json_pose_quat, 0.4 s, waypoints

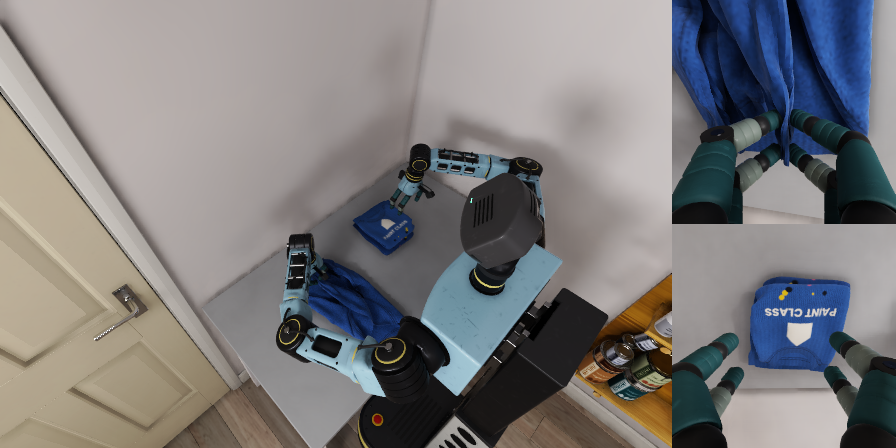R 478 -325 180, 11 1 -99, 0 100 1, 80, tips 18 -48 131, 19 48 131, -19 47 131, -19 -48 131. L 535 72 53, 0 -16 -99, 3 99 -16, 1, tips 18 11 129, 19 -6 128, -19 -8 129, -19 8 129. Base. Camera -25 480 1146, 48 -44 -76, -69 -72 -2
{"right": {"position": [0.478, -0.325, 0.180], "rotation": [0.056, 0.001, 0.998, 0.003], "gripper": 0.080, "thumb": [0.018, -0.048, 0.131], "index": [0.019, 0.048, 0.131], "middle": [-0.019, 0.047, 0.131], "ring": [-0.019, -0.048, 0.131]}, "left": {"position": [0.535, 0.072, 0.053], "rotation": [0.001, 0.015, 0.997, -0.079], "gripper": 0.001, "thumb": [0.018, 0.011, 0.129], "index": [0.019, -0.006, 0.128], "middle": [-0.019, -0.008, 0.129], "ring": [-0.019, 0.008, 0.129]}, "base": [0.000, 0.000, 0.000]}

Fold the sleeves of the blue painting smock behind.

{"right": {"index": [0.019, 0.049, 0.131], "middle": [-0.019, 0.048, 0.131]}, "left": {"position": [0.537, 0.073, 0.043], "rotation": [0.003, 0.003, 0.997, -0.072], "gripper": 0.000, "thumb": [0.018, -0.007, 0.120], "index": [0.019, 0.018, 0.113], "middle": [-0.019, 0.017, 0.113], "ring": [-0.019, -0.017, 0.113]}}
